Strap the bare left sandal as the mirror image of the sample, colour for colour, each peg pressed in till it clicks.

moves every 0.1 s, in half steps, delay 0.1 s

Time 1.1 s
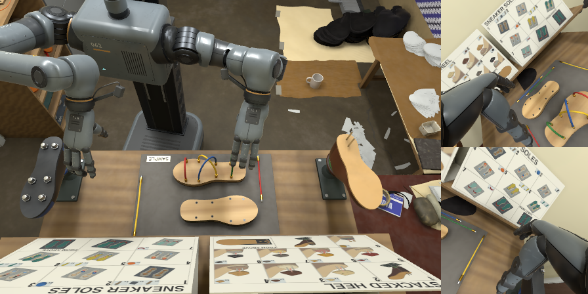C561 R424683347500600500482500402096t517487622i529606624m506607625r482607621e344649400 L519681354500600500520500598096t517513622i529394623m506393625r482393621e551695438

hold
Lm500502500
Lm500519499r501511501
Lm500544486r504542495
Li500501500m500556464r505563468
Lm500544457r504554450
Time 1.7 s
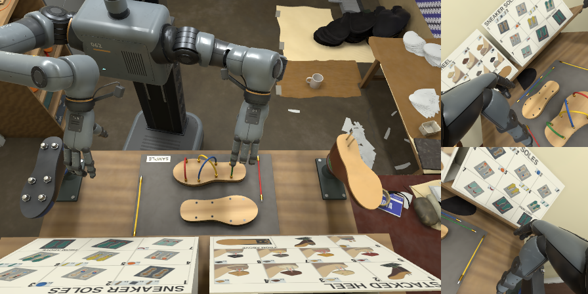C561 R424683347500600500482500402096t517487622i529606624m506607625r482607621e344649400 L520681354500600500520500598087t517513622i529394623m506424618r484419621e551695438

Lm500521467r501527455
hold
Lm500502493r500501493
Lm500500495r500500495
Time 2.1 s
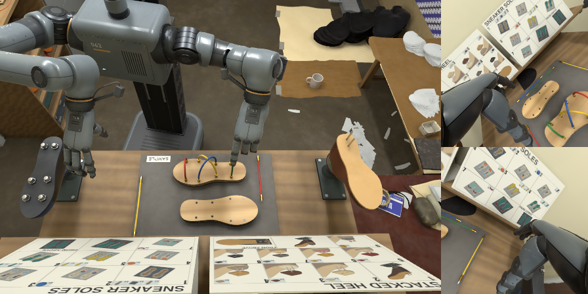C561 R424683347500600500482500402096t517487622i529606624m506607625r482607621e344649400 L520681354500600500520500598070t517513622i529395624m506456579r487461571e551695438

Rm500498500 Lr500499496
Rm500481499r501490501
Rm500456486r504458495
Ri500499500m500444464r505436468
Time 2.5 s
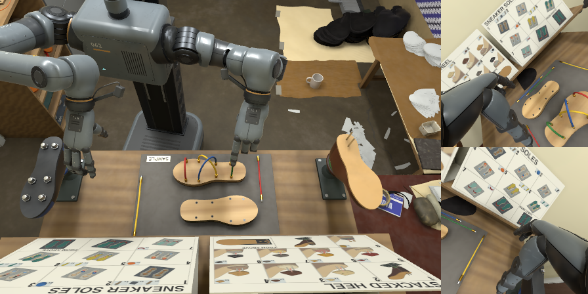C561 R424683347500600500482500402096t517487622i529606624m506596624r483601622e344649400 L520681354500600500520500598070t517513622i529395624m506456575r487460567e551695438

Rm500456457r504446448
Rm500479467r501474452
hold
Rm500498493r500500492
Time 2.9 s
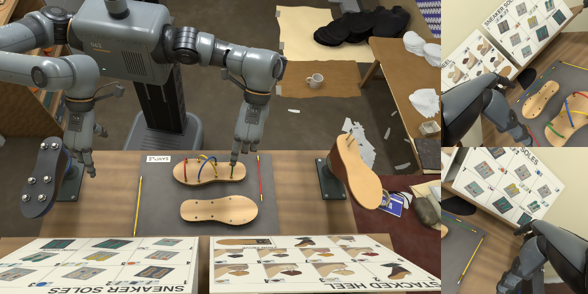C561 R424683347500600500482500402071t517487622i529605624m506544581r487540571e344649400 L520681354500600500520500598070t517513622i529395624m506456575r487460567e551695438

Rm500500495r500500497
R500496500 L500496500
R500490500e500490500 L500490500e500490500
R500480500e500478500 L500480500e500480500
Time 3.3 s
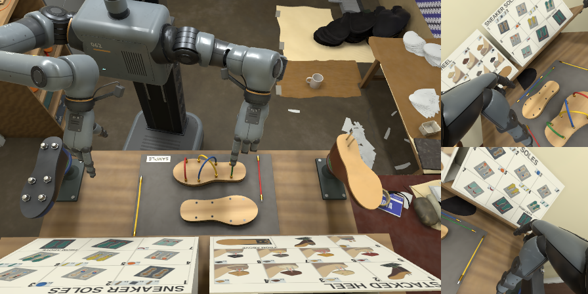C561 R424682347500600500482500402071t517487622i529605624m506544575r487540567e344649400 L520681354500600500520500598070t517513622i529395624m506456575r487460567e551695438

R499470502e500470500 L499470502e499470502
R499462502e500464500 L499462502e500462500
R500454500e502458501 L500454500e499456497
R500450500e502456501 L500450500e501454496
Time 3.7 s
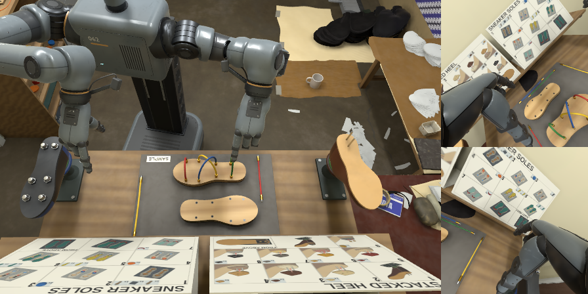C561 R424675347500600500482500402071t517487622i529605624m506544575r487540566e344643400 L519673354500600500520500598070t517513622i529395624m506456575r487460567e551688438

R500454500e500458500 L500454500e499456497
R500458500e500458500 L500458500e500458500
R499460502e500460500 L500460500e500460500
R499460502e500460500 L499460502e500460500
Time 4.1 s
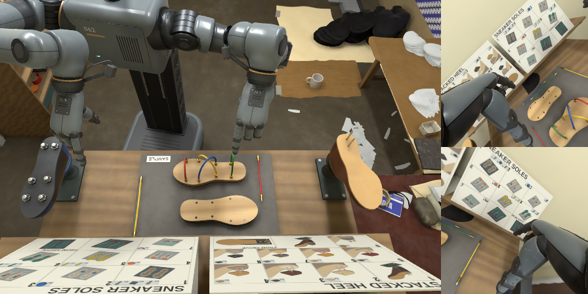C561 R424664347500600500482500402071t517487622i529605624m506544575r487540566e345633400 L520663354500600500520500598070t517513622i529395624m506456575r487460567e551678437

R500462500e500460500 L499460502e500460500
R500460500e500460500 L500460500e500460500
R500460500e500460500 L500462500e500462500
R500460500e500460500 L500460500e500460500
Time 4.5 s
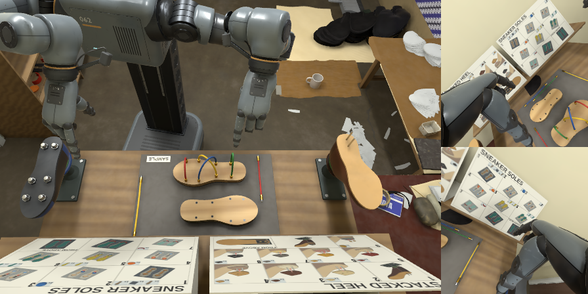C561 R424655347500600500482500402071t517487622i529605624m506544575r487540566e345624400 L520654354500600500520500598070t517513622i529395624m506456575r487460567e551669437

R500462500e500462500 L500460500e500460500
R500464500e500462500 L500462500e500462500
R500462500e500462500 L500462500e500462500
R499462502e500462500 L500462500e500462500
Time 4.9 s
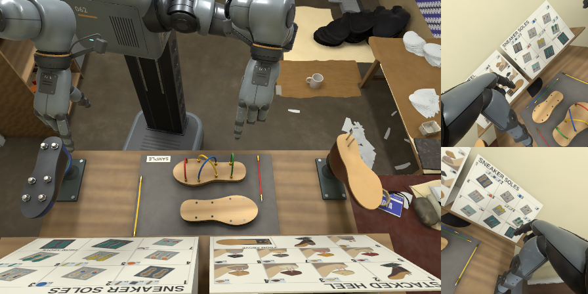C561 R424647347500600500482500402071t517487622i529605624m506544575r487540566e345616400 L520646354500600500520500598070t517513622i529395624m506456575r487460567e551661437

R499462502e500462500 L499462502e500462500
R500462500e500462500 L499462502e500462500
R500462500e500462500 L500462500e500462500
R500462500e500464500 L500462500e500462500
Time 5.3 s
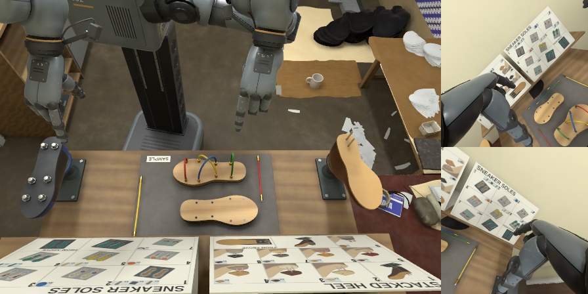C561 R424638347500600500482500402071t517487622i529605624m506544575r487540566e345607400 L519637354500600500520500598070t517513622i529395624m506456575r487460567e551652437

R500464500e500464500 L500464500e500464500
R500464500e500464500 L500464500e500466500
R499464502e498464499 L500464500e500466500
R499468502e498464499 L499468502e499466504
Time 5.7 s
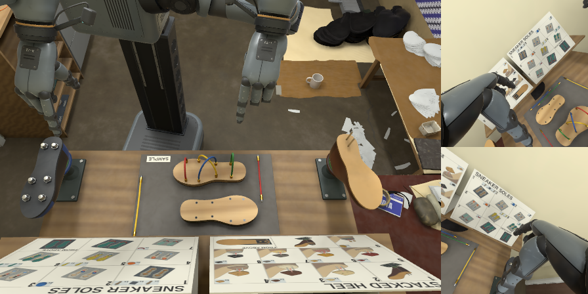C561 R424630347500600500482500402071t517487622i529605624m506544575r487540566e345599400 L520629354500600500520500598070t517513622i529395624m506456575r487460567e551644437

R500476500e498468499 L499476502e498472506
R500486500e498480499 L500486500e501484503
hold
hold
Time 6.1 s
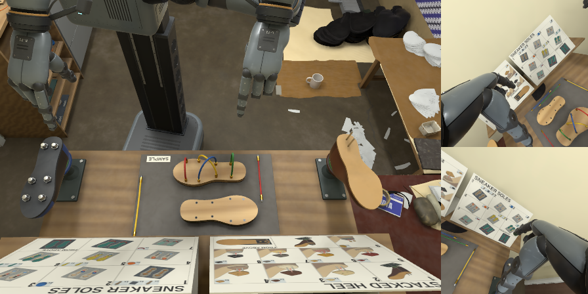C561 R424626347500600500482500402071t517487622i529605624m506544575r487540566e344592400 L520625354500600500520500598070t517513622i529395624m506456575r487460567e551638438

hold
hold
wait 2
R502500501501500498500
R509506501502500494500
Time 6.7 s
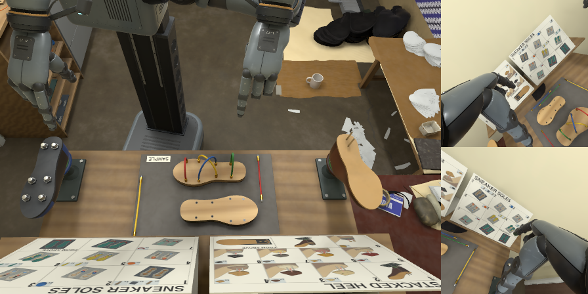C561 R424626347500600500482500402071t517487622i529605624m506544575r487540566e344593400 L520625354500600500520500598070t517513622i529395624m506456575r487460567e551638438

R519514503503498488500
R526522508508498481500e498512496
R534526510511498476500e495514497
R543528514512500470500e493520496
